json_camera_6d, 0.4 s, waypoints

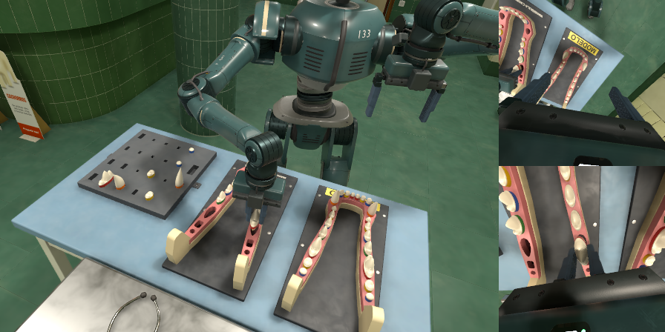R 15 124 795, -7 76 65, 97 20 -13, 21. L 328 -118 727, -7 76 64, 99 10 -2, 110. Base. Camera 677, 6 -76 -64
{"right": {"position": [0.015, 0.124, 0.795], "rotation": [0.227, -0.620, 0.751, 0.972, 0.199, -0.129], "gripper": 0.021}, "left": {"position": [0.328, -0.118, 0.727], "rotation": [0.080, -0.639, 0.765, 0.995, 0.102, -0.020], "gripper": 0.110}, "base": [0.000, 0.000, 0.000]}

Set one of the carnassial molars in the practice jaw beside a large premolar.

{"right": {"position": [0.014, 0.128, 0.798], "rotation": [0.227, -0.617, 0.754, 0.972, 0.196, -0.132], "gripper": 0.000}, "left": {"position": [0.328, -0.118, 0.727], "rotation": [0.080, -0.639, 0.765, 0.995, 0.102, -0.019], "gripper": 0.110}, "base": [0.000, 0.000, 0.000]}
